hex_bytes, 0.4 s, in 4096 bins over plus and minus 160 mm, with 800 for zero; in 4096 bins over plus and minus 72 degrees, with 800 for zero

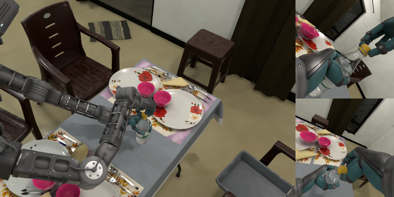R 67 1070 887, 0 100 0, 88 0 47, 23, tips 14 28 124, 25 66 125, 6 65 124, -10 41 58. L 86 1173 870, 66 11 -74, -75 -1 -67, 28, tips 15 -23 123, 21 -68 124, 4 -65 124, -12 -71 120. Base. Camera 2026, 6 73 68, 100 -8 0

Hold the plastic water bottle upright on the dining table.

8027FA8028017FCA10E9F8008008008008008008008008008008087F2800800800800800800DDD80D8027FC800800800800800800800800800800800800
